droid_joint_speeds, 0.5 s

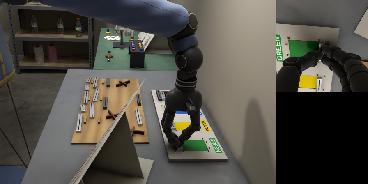R joints 114 26 -128 79 -68 25 -50, 917 -243 43, 0 0 -100, -98 -19 0, 0, tips 0 -8 176, 15 8 178, -15 9 178. Torso joints 532. Base. Camera 854 -1009 561, -9 90 -43, 99 12 4

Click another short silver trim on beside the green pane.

[0.01, 0.01, 0.00, 0.02, -0.01, 0.00, 0.00, 1.00, 0.000, -0.006, 0.003, 0.000, 0.003, 0.002, 0.000, 0.003, 0.002, 0.001, 0.000, 0.000, 0.000]
